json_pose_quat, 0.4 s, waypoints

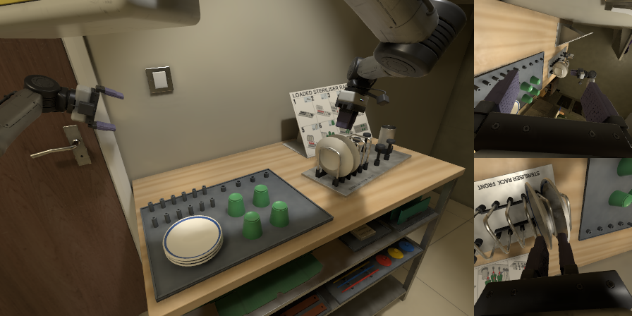R 502 -450 211, -23 21 -95, -71 63 31, 18. L 277 248 310, 65 -61 -45, 24 -39 89, 94. Base. Camera -296 -303 474, 86 25 -45, 25 -97 -6
{"right": {"position": [0.502, -0.450, 0.211], "rotation": [0.064, 0.404, -0.901, -0.146], "gripper": 0.018}, "left": {"position": [0.277, 0.248, 0.310], "rotation": [0.469, 0.799, 0.292, 0.239], "gripper": 0.094}, "base": [0.000, 0.000, 0.000]}

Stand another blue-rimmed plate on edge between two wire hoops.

{"right": {"position": [0.379, -0.345, 0.195], "rotation": [-0.002, 0.438, -0.898, -0.035]}, "left": {"rotation": [0.468, 0.799, 0.292, 0.239]}}
